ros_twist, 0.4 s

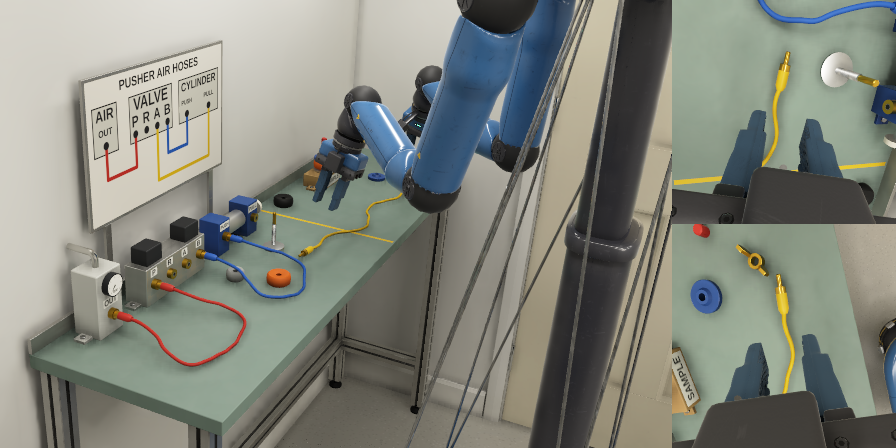R 391 -480 120, 18 -30 -94, -97 11 -22, 30. L 450 -63 125, 25 13 -96, 97 -9 24, 30. Base. Camera -187 1403 775, 35 -84 -40, -91 -41 6

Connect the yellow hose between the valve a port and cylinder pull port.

right_twist: {linear: {x: 0.013, y: -0.026, z: -0.051}, angular: {x: 0.00, y: 0.10, z: -0.01}}
right_gripper: {position: 0.026}
left_twist: {linear: {x: 0.016, y: 0.011, z: -0.054}, angular: {x: 0.11, y: 0.11, z: -0.01}}
left_gripper: {position: 0.026}
cmd_vel: {linear: {x: 0.000, y: 0.000}, angular: {z: 0.000}}
